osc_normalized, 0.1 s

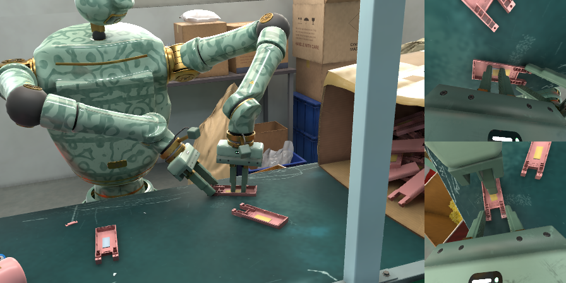R 473 220 17, 29 62 -73, 91 -42 0, 43. L 506 282 16, -3 -7 -100, -45 -89 7, 15. Camera 1409 -29 481, -91 25 -33, 28 96 -5

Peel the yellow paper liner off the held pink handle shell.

[0.000, 0.000, 0.000, 0.000, 0.000, 0.000, 0.40, 0.001, 0.002, 0.000, 0.000, 0.000, 0.000, 0.78]
